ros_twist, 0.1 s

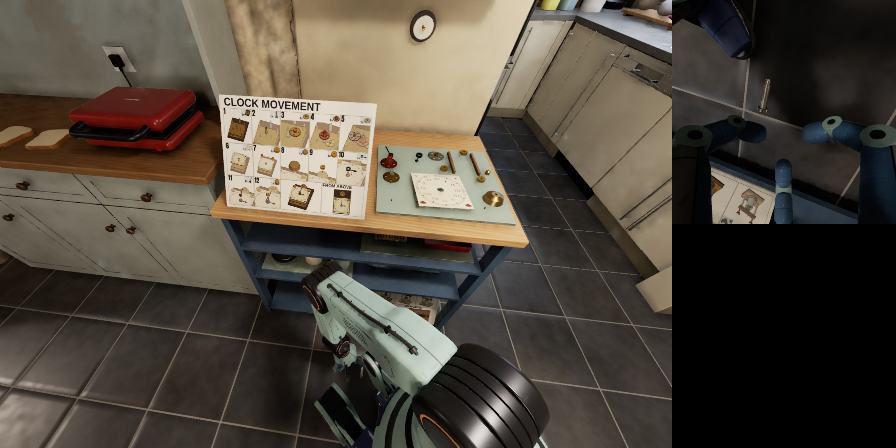R 224 -57 169, -18 -16 -97, 88 41 -23, 40, tips 0 -28 133, 25 14 132, -24 14 132. Base. Camera 59 160 1335, 51 -42 -75, -64 -77 0

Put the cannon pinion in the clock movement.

twist: {linear: {x: -0.013, y: -0.007, z: -0.024}, angular: {x: -0.03, y: 0.02, z: 0.02}}
gripper: {position: 0.040}
thumb: {thumb_x: 0.000, thumb_y: 0.000, thumb_z: 0.000}
index: {index_x: 0.000, index_y: 0.000, index_z: 0.000}
middle: {middle_x: 0.000, middle_y: 0.000, middle_z: 0.000}
cmd_vel: {linear: {x: 0.000, y: 0.000}, angular: {z: 0.00}}
